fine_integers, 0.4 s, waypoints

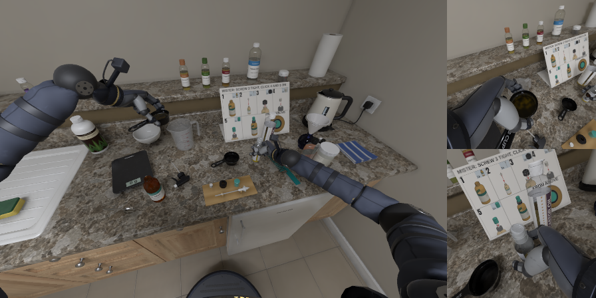R 653 -181 975, 33 70 -63, 89 -46 -4, 30, tips 15 24 124, 24 67 125, 7 70 125, -10 41 60, -21 40 55. L 600 202 1223, 2 -50 -86, -100 -4 0, 59, tips 15 -9 124, 24 -84 126, 6 -82 125, -10 -42 58, -22 -40 53. Base. Head -3 45. Camera 132 -4 1516, 71 -4 -71, -5 -100 0
65268,-18098,97515,-21218,-12647,-9807,3046,1534,2350,12450,2380,6744,12549,658,7048,12523,-973,4141,6017,-2147,4025,5456,60019,20176,122307,19647,-18896,5253,5897,1513,-914,12422,2358,-8380,12555,620,-8243,12528,-978,-4170,5830,-2154,-4039,5291,0,0,0,-497,7839

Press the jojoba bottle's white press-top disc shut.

65274,-18101,97556,-21216,-12653,-9818,4755,1532,1510,12442,2375,7782,12536,655,7876,12516,-974,3940,6355,-2154,4025,5696,60005,20179,122331,19647,-18897,5254,4354,1525,-1620,12412,2299,-8022,12551,625,-7911,12501,-994,-4203,5741,-2125,-4039,5303,-1,0,-1,-494,7839
